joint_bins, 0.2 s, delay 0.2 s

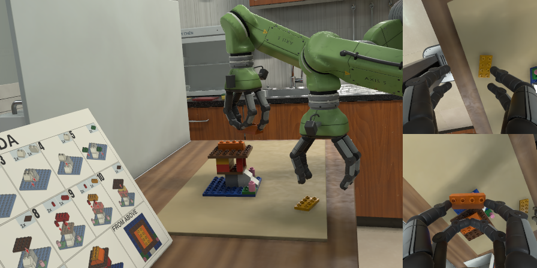R joints -20 9 36 72 106 163 -25, 510 -43 155, 0 -1 -100, -88 47 0, 57, tips 18 -40 146, 18 33 146, -18 5 140, -18 -6 140. L joints -19 -49 56 97 132 131 -44, 304 120 74, 0 0 -100, 97 -26 0, 72, tips 18 44 146, 18 -44 147, -18 -44 147, -18 44 146. Torso joints 772. Base. Camera 234 1015 366, 35 -92 -20, -94 -34 -8

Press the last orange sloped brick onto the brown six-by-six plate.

117 148 113 115 144 110 117 85 128 128 128 128 128 128 128 128 128 128 128 128 128 128 128 128 128 128 128 145 128 128 128 128 128 128 128 128 128 128 128 128 128 128 128 128
